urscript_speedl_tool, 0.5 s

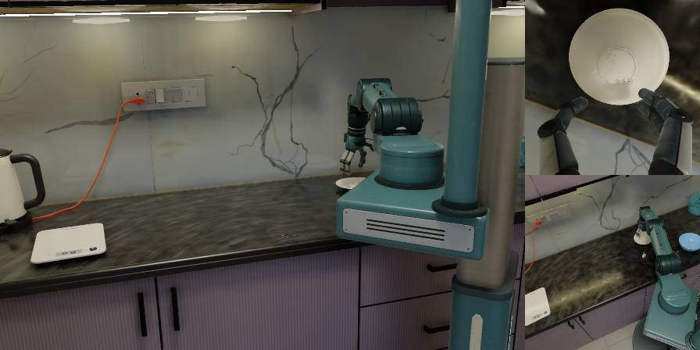R 297 420 1649, -2 98 19, -71 12 -69, 64, tips 0 -39 118, 10 39 120, -10 39 120. Camera 1349, -1 25 97, 100 3 0

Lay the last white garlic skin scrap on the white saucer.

speedl(in_tool([0.068, 0.070, -0.149, -0.24, 0.25, 0.01]), a=5)
rq_move(88)
set_thumb([0.000, 0.000, 0.000])
set_index([0.000, 0.006, 0.002])
set_middle([0.000, 0.006, 0.002])
